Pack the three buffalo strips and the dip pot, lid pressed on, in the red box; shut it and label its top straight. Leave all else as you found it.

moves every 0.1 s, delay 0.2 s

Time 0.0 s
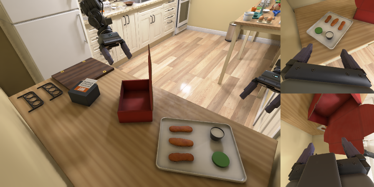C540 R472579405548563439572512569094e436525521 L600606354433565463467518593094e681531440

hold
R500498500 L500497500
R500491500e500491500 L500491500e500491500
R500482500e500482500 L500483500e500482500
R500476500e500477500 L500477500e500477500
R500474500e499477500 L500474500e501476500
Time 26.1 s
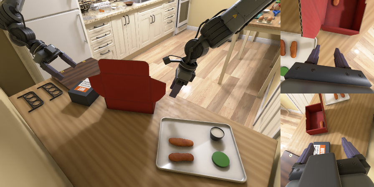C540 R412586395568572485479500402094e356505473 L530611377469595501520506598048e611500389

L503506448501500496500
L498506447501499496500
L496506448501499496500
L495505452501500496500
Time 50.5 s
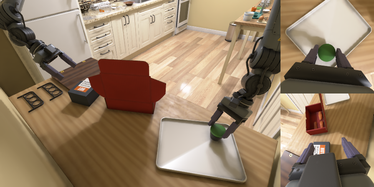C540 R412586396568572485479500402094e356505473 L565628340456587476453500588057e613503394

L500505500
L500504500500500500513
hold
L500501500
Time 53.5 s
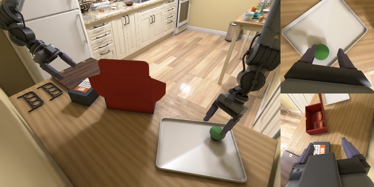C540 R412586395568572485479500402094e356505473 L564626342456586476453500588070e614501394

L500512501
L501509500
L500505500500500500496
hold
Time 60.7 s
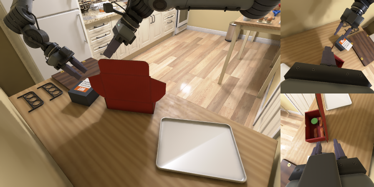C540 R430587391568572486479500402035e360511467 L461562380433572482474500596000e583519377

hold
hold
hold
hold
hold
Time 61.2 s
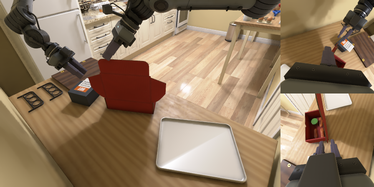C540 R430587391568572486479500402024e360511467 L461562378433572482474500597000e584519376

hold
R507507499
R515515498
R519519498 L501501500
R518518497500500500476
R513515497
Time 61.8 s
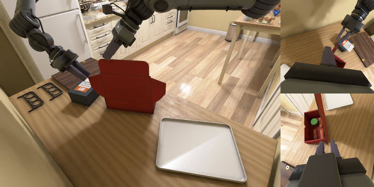C540 R434591390568572486480500402024e362513465 L461562378433572482474500597000e584519376

R509510498
R504505499
R501501500
hold
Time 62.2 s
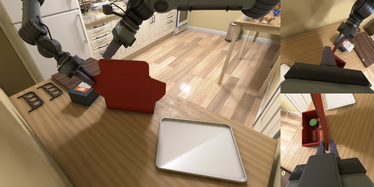C540 R439597389568572486480500402012e366518462 L461562378433572482474500597000e584519377

hold
hold
L501512502
L501523505
L502519510
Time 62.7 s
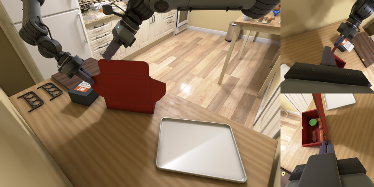C540 R439597389568572486479500402007e366518462 L461564378433572482474500597000e584519378

L502508513
L504504517
L504504521
L505507524
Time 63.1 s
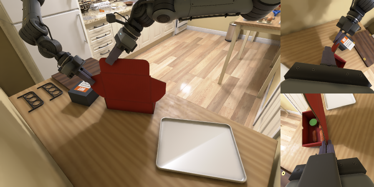C540 R440597389568572486480500402007e366518462 L462569384433572482474500596000e586522382

L505511525
R499499499501501500500 L505520524
L505526521
L505529514
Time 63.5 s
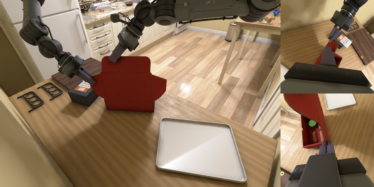C540 R440597389568572486480499402007e366518463 L464572392433572482474500596000e588525386

L504529509
L502528503
L500526499
L500523496
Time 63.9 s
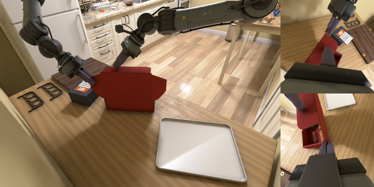C540 R440597389568572486480499402007e366518463 L465584397433572481473500596000e590529392

L499519494
L499511495500500500500
L499505497
hold
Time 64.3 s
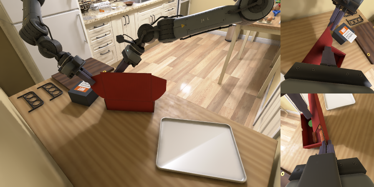C540 R440597389568572486480500402007e366518462 L465592395433572482474500597000e589531393

hold
L509493516500501500500
L520484531500502500500
R500500501 L532483531500504499500
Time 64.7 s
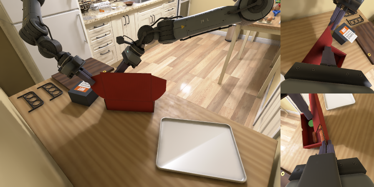C540 R439597389568572486479500402007e366518462 L466591397432571482475500597000e590530394

L538485521500506500524
L542490506500507500500
L545495495500508500500
L546497489501508500500
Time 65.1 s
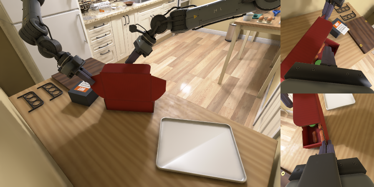C540 R439597389568572486480500402007e366518462 L480585407432572487481500598000e601523397

L547498488501509500500
L547498488500509500500
L546499486500508500500
L542500480500509500500
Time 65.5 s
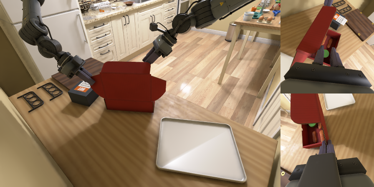C540 R439597389568572486479500402007e366518462 L500584402431572496494500600024e615501396

L536502472500510500500
L526505463500510500500
L516507458500509500500
L509507459501508500500
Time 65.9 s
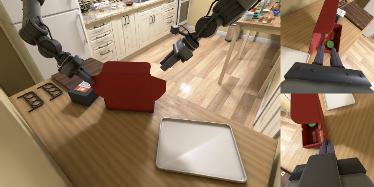C540 R439597389568572486480500402007e366518462 L518584391431572505508500600024e621483397

L506507464501508500500
L503505475
L501502486
L501502495
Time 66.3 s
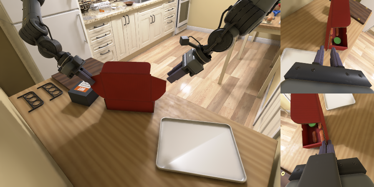C540 R439597389568572486480500402007e366518462 L522587374432572514520500598024e619486394

hold
L500500500
hold
L499501501499500500500
L493508509498497500500
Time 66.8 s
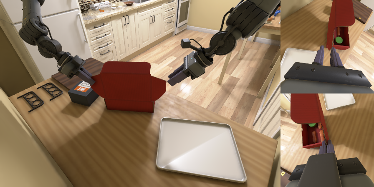C540 R439597389568572486480500402007e366518462 L522587372432572514520500598024e618487393

L487515517497494500500
L483519515
L483518506499498500476
L485514501
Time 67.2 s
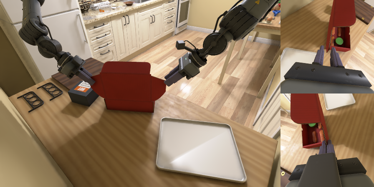C540 R439597389568572486480500402007e366518462 L518592377431572509515502599024e618490394

L491510501
L496505500
hold
hold
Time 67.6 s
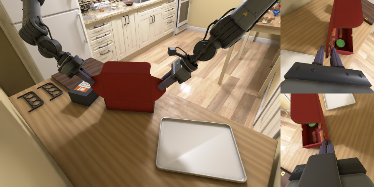C540 R439597389568572486480500402007e366518462 L512598378431572508514503599014e614498392

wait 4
L500499499
hold
hold
hold
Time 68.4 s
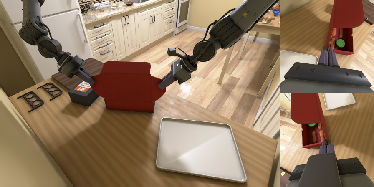C540 R439597389568572486480500402007e366518462 L512597377431572508514503599006e614498392

R499500499500503500500 L501499500502494500500
R499500498500508500500 L500499501503487500500
R500500501500513500500e495500518 L500500504502483500500
R501500505500517500500 L500500505501482501500
R502500508499519500500 L499500506499482501500
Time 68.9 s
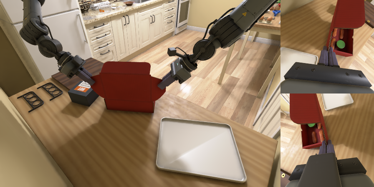C540 R439597388566572480472500404007e365518466 L512597378431572501502501600006e615497394

R503501508498519500500 L499500507498482501500
R504501508497519500500 L498500508498482501500
R505501508497518500500 L498500507498482501500
R505501507497518499500 L497500507498482502500e497515507
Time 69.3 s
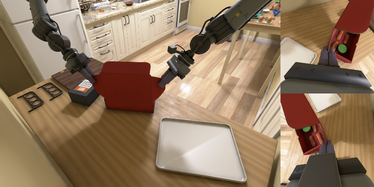C540 R440597391559572464449499414007e363519477 L512597380432572483478502598006e617498397

R506501506497519499500 L496501507498483502500
R507502507496519499500 L495501507497483502500
R508502507496518499500 L495501508496482502500
R508502507495518499500 L495501508495482503500
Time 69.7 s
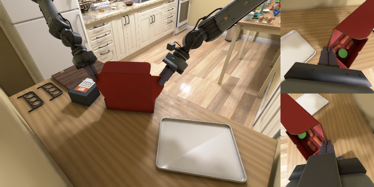C540 R442597394547570446427496432007e365521488 L512598383438570464453504588006e616504401

R508503507495518499500 L494502507495483503500
R509503507495518499500 L494502507495483503500
R509503506495518499500e526523513 L494503507495482503500
R509504506494517499500e529524512 L494503507494483503500
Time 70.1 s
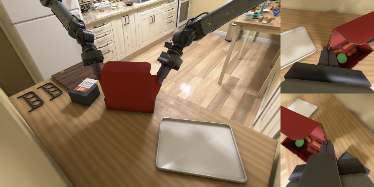C540 R444598397530565430411494456007e371527497 L511598386448565445431506572006e611518409

R508505506493517499500e534524512 L494504506494485504500
R509505506493516498500 L494504506494485504500e475528535
R509505506493516498500 L495505505493485504500e474525541
R508506506492516498500 L494505506493485505500e474522544
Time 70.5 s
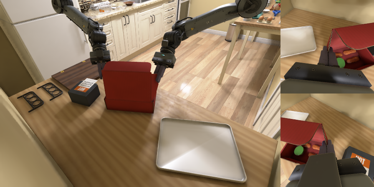C540 R447599400511558419402494482007e383537503 L509599390461558428414506551006e602533423

R509506504492516498500 L495505505494486505500e473518543
R509506504492515498500 L495505504493486506500e472514540
R508507504491513498500 L496506505492488506500e471511537
R506509506488508500500 L497508507489492505500e474507533
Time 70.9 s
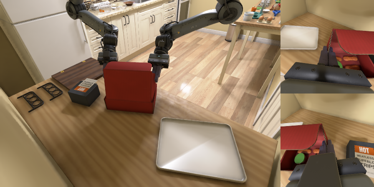C540 R450601403490546412401498510007e404547508 L507601393477546414404503528006e588544445

R505511507485504502500 L499510507486497504500e477505528
R505512508484502502500 L500512507485500504500e477504524
R505512507484500503500 L501512507485500503500e474504522
R504512506485499504500 L502512506485501502500e469505519
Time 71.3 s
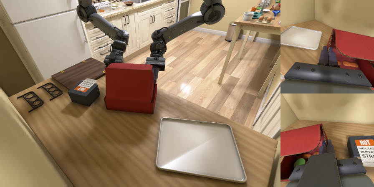C540 R452604406480531407402501521007e413549509 L507604396483531406402499518006e580546456

R503512506486499504514e530505495 L502512506486502502500e467504516
R503508504491499503500e525503499 L501509504491502501500e476503511
R503504502496499502500e515501502 L500505502496501500500e488501506
R502502501 L500502500e496500503
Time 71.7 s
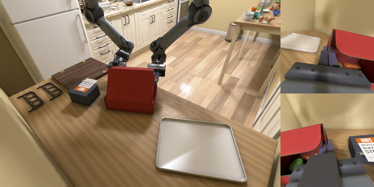C540 R453609410479507402402501521007e424552507 L507609399480507402402499520006e567548464

R501501500500500500500
hold
hold
hold
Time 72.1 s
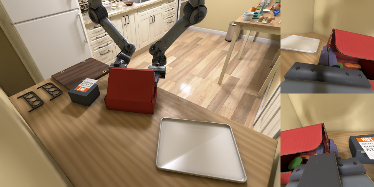C540 R454611410480503402402500520021e429552507 L508611399479503402402500521006e564548466

hold
R504499519501499497500
R508498537502498494500e496490530
R510498546502497492500e496487535
R511496541502497491480
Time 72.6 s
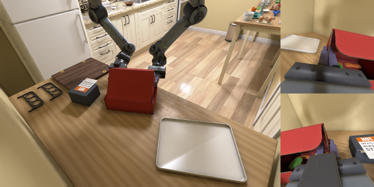C540 R454610413480504402402501520021e428552509 L508611399479503402402500521006e564548466

R514487532503496489500
R518477521503494487500
R520470509503494486500
R521466499504494486500
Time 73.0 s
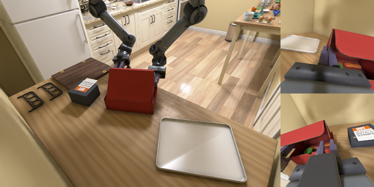C540 R460608431486511402402515515021e424546523 L508611399479503402402500521006e564548466

R522468491504494485500
R521472486504494485500
R521480476504494485500e487503488
R521488467503493486500
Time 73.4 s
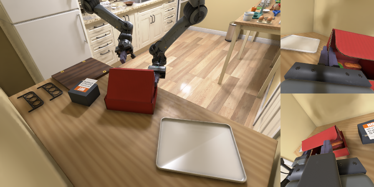C540 R470592430500519402408538507000e412541528 L508611399479503402402500521006e564548466

R521496459503494486500
R519502456504494486500
R519504454504494487500
R517504458504495488500 L500500500500500500514
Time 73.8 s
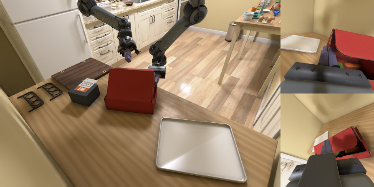C540 R478588418512523403417555503000e411544521 L508611399480504402402500520006e564548466

R511507476502497492500
R503510496
R500507503
hold
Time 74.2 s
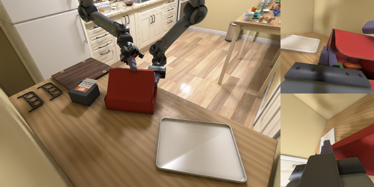C540 R485590401523524406427568500000e413549510 L508611399479504402402500521006e564548466

hold
hold
hold
L504500518e497493518
L509499534501501500500e499486534
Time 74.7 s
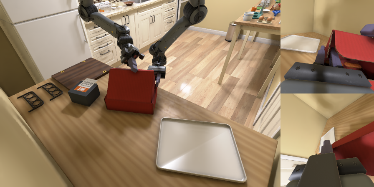C540 R485591402523524406428569500000e413549510 L508611399479504402402500521020e564548466

L516499532504505501500e522480527
L521498516506511502500e547481507
R500501500 L525498503508514502500
L524498499510515502500
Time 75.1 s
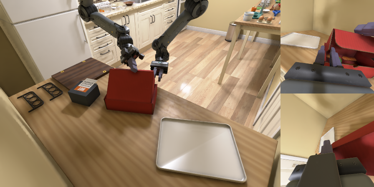C540 R485592402523524406427569500000e413549510 L513610410474507404403498526020e568542476

L523498496510515503500
L522498496510515503500
R500504503 L519498494510516502500
R501506505 L516498492510516502500
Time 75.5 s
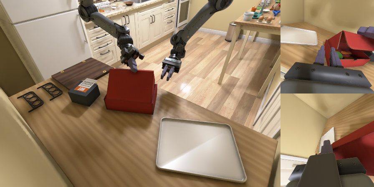C540 R485592402523524406427569500000e413549510 L523609409453519414412489546020e594534468

R501508506 L511498489509515502500
R501508506 L507497487509515503540
R501508506 L504497484510515503540
R501507505 L500496481510515502540
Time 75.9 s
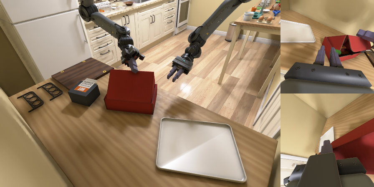C540 R486594404523524406427569500000e414549511 L529609405434529431425479563020e611523451

R501507504e499500498 L496496479510515502540
R501507504 L494496478510515502540
L493496477510515502540
L493496477510515502534
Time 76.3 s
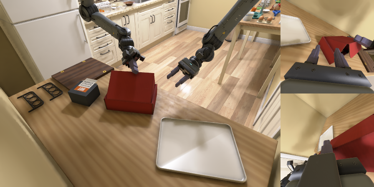C540 R486596406523524406427569500000e414549511 L528607397419535453442465574055e619514433

L494496477509515503500
L494495477509516503500
L494495477510516502500
L494495477510515502500
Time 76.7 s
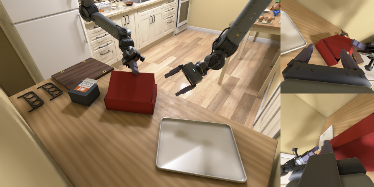C540 R486597406523524406427569500000e414549511 L525605387410537478461452579094e620509418

L492497479510515502500
L488499482510515502500
L477505489509514502500
L467511498508512502500
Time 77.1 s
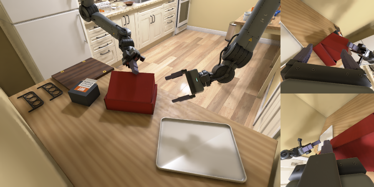C540 R486597406523524406427569500000e414549511 L521604376407535508484438577094e614511404

L462516507507510501500
L465517511505508500500
L475513509
L487507505
